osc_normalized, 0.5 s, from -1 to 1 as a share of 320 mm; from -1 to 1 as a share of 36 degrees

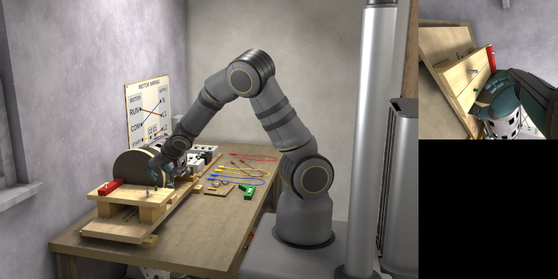R 510 -176 176, 3 -53 -85, 100 3 1, 43, tips 13 11 104, 18 67 105, 3 68 105. Base. Camera -6 899 612, 31 -92 -26, -95 -31 -2

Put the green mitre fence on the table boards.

[-0.204, -0.272, -0.106, -0.011, 0.000, 0.034, -0.08, 0.000, 0.000, 0.000, 0.000, 0.000, 0.000, 0.000, 0.000, 0.000, 0.000, 0.000, 0.000]
